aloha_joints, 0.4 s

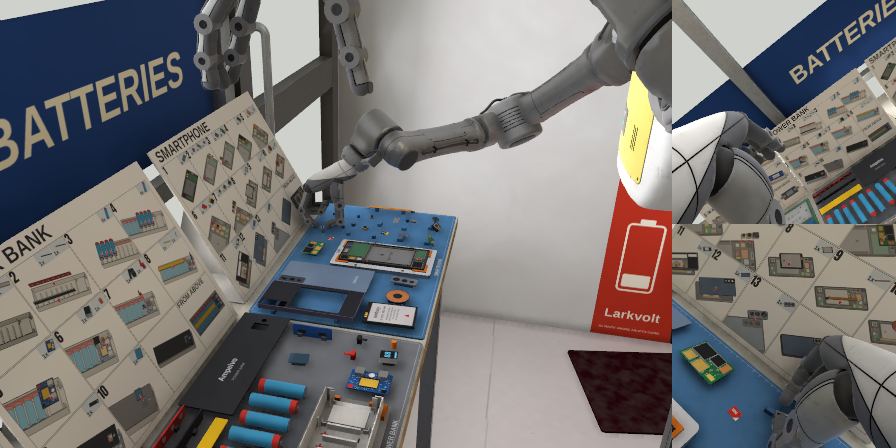R joints 33 40 -47 102 31 -57 47, 669 -158 870, 0 17 -98, 97 24 4, 3, tips 17 36 122, 19 65 124, 7 47 81, -11 43 71. L joints 16 94 27 117 93 -94 33, 483 506 1346, 0 0 -100, -100 0 0, 104, tips 9 10 133, 25 -112 135, 6 -113 135, -11 -113 131. Torso joints 794. Base. Camera 299 1016 1464, 25 -87 -43, -96 -27 -1
[0.278, 1.636, 0.472, 2.043, 1.632, -1.644, 0.572, 1.00, 0.009, 0.010, 0.133, 0.025, -0.112, 0.135, 0.006, -0.113, 0.135, -0.011, -0.113, 0.131, 0.577, 0.700, -0.824, 1.777, 0.541, -1.002, 0.825, 0.03, 0.017, 0.036, 0.122, 0.019, 0.065, 0.124, 0.007, 0.047, 0.081, -0.011, 0.043, 0.071, 0.794, 0.000, 0.000, 0.000]

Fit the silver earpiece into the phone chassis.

[0.278, 1.636, 0.472, 2.043, 1.632, -1.644, 0.572, 1.00, 0.009, 0.010, 0.133, 0.025, -0.112, 0.135, 0.006, -0.113, 0.135, -0.011, -0.113, 0.131, 0.572, 0.696, -0.826, 1.769, 0.536, -0.993, 0.822, 0.01, 0.017, 0.039, 0.122, 0.019, 0.062, 0.124, 0.007, 0.047, 0.081, -0.011, 0.043, 0.071, 0.794, 0.000, 0.000, 0.000]
